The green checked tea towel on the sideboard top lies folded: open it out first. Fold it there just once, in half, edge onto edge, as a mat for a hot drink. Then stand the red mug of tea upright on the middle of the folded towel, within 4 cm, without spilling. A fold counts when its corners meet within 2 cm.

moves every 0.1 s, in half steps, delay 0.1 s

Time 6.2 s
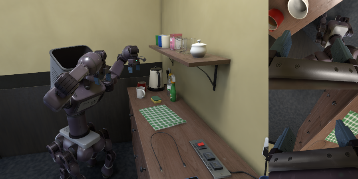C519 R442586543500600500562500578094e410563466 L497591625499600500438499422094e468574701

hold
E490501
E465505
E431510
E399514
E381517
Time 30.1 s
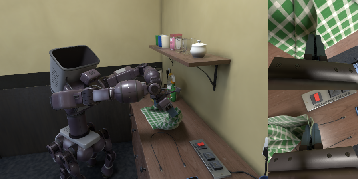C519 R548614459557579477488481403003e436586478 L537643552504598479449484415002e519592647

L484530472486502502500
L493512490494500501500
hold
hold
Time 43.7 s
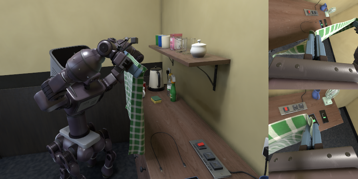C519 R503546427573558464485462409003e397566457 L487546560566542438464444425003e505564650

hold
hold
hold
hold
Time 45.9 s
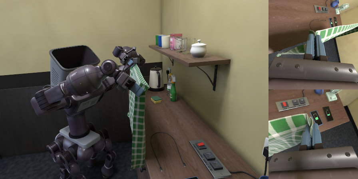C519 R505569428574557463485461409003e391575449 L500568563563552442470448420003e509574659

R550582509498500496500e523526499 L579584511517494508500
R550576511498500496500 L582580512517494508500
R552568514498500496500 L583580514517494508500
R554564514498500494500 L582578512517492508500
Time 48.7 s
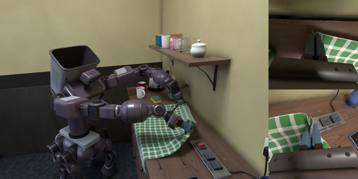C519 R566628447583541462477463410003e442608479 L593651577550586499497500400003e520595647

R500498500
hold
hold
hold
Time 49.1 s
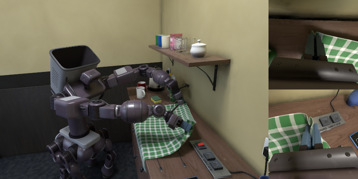C519 R566628447583541462477463410003e442609479 L593650577550586499497500400003e520595647

L500500500
hold
hold
L500500500
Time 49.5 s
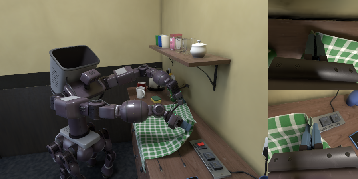C519 R566627447583541462477463410003e442609479 L593651577550586499497500400003e520595647

hold
hold
hold
hold
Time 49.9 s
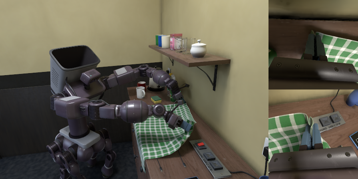C519 R566627447583541462477463410003e442609479 L592650577550586499497500400003e520595647

hold
R500500500500500500540 L500500500500500500540
R500498500500500500540 L500498500500500500540
R500496500500500500540 L500496500500500500540
R500492500500500500540 L500494500500500500540
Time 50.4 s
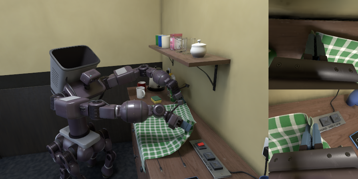C519 R566627447583541462477463410003e442609479 L592650577550586499497500400005e520595647

R500492500500500500540 L500492500500500500532
R500492500500500500540 L500492500
R497494499500502500540 L497490499501502502500
R478484501505506502533 L480474498503508507500
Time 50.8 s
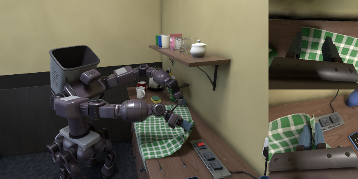C519 R565626447583541462477463410019e442608479 L592649577550586499497500400052e520595647

R457474501513514505500 L459452496508518514500
R436466497523524507500 L433438496513534520500
R433476496527534508500 L419442500516548526500
R443498490529540507500 L418464512516556526500
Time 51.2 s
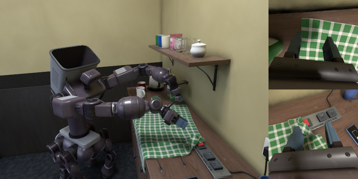C519 R558621447578546459470470410052e436602471 L585641576542591497484504401051e519592650

R456516484529544507500 L422482516515560524500
R463524481527544506500 L426494521516564521500
R466524482524544505500 L429496522515566520500
R467526484524544505500 L431500526514566518500
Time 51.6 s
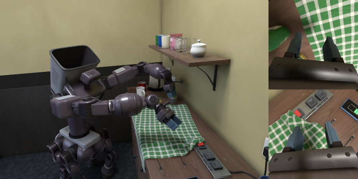C519 R548623444562559448445486418052e433600469 L569636579524597494445508417051e516590657

R469530485521546504500 L432504529513564516500
R471532484519546503500 L437508530513566514500
R472534486516546502500 L438508529512566512500
R472532486514544503500 L441510530511566510500
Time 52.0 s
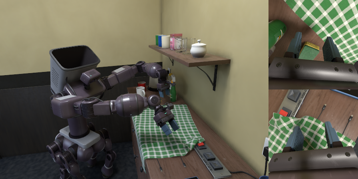C519 R541629441543569441422496438052e435602471 L555636584511599495413507451051e513590665

R473532488514542503500 L444512531508564509500
R477528493512536502500 L453512527508556509500
R482522495509530500500 L463508520508542508500
R492512497504516500500 L480504509504524505500
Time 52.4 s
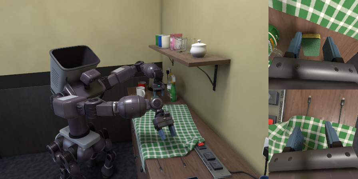C519 R536635439524575439407500463052e439604475 L544638590502600498400502494051e511591671

hold
L500500500
R500500500
hold
L500500500
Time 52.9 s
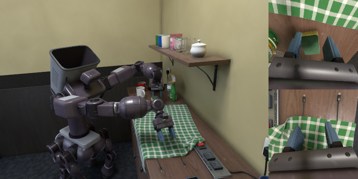C519 R535637439520577439405500470052e440605477 L541638591500600500400500504051e510591672

R500498500 L498498501
R498496501 L498496501
hold
hold
R499500498500502500500
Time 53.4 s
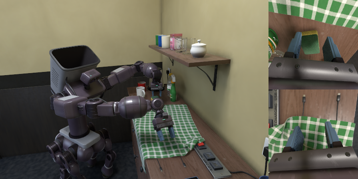C519 R535636439520577439405500469052e440605476 L541638591500600500400500504051e510591672

hold
R502510495498504501497 L501512493
R503530488497510499500 L505534481500502500500e509506485
R505552482497518499500e527528536 L507558471e517512473
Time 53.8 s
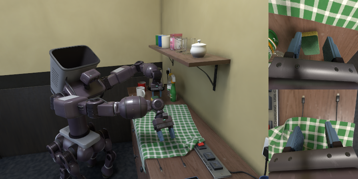C519 R535637438518576438404500472052e440605477 L541639591500600500400500504051e510591672

R505562476496520500500e537538554 L509568466500502500500
R505550482495518498497e535536561 L507560471
R500542491 L502548484
R500542496498504501500 L501544493
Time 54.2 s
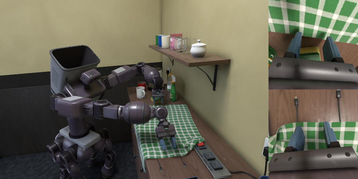C519 R535648434511574434401500484046e446612486 L542652585500600500400500506051e514593666

R501540497 L501538497
R501526502500500500500 L500526500
hold
L500512500500502500497
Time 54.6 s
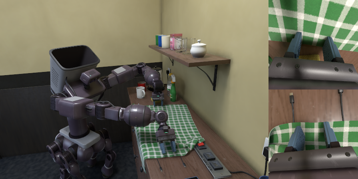C519 R535653434510574433401500485046e448616490 L542657584500600500400500506051e515593664

hold
hold
L503512501502500499496
L503510501502500499490
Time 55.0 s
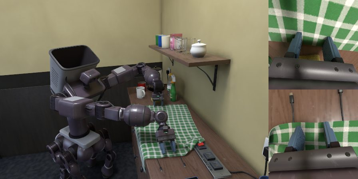C519 R535653434510574433401500485046e448616490 L542657584500600500400500506048e515593664

hold
L503510501499500498509
hold
L503510501500500500500
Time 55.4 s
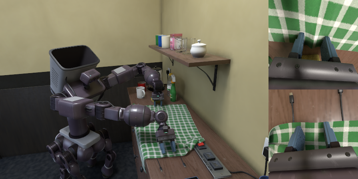C519 R535653434510574433401500485046e448616490 L542657584500600500400500506040e515594664

hold
hold
R502514499503500501490 L502510499500500500490
R502512499503500501490 L502510499500500500490
R502510499500500500490 L502508499500500500490
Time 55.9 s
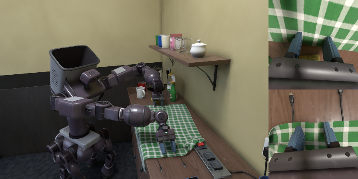C519 R535653434510574433401500485046e448616490 L542657584500600500400500506049e515594664

R502508499 L503508501499500498490
R503510497503500501490 L503508501500500500490
R504510498503500501490 L503510501500500500490
R502510499500500500490 L503510501500500500490
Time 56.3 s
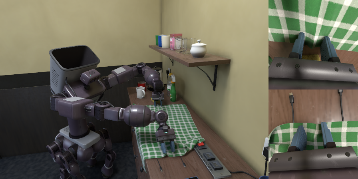C519 R535653434510574433401500485036e448616490 L542657584500600500400500506040e515594664

R499508498500500500490 L502508499500500500490
R499510498500500500490 L502510499500500500490
R502510499501500502490 L503510501500500500490
R502512499503500501492 L503510501500500500490
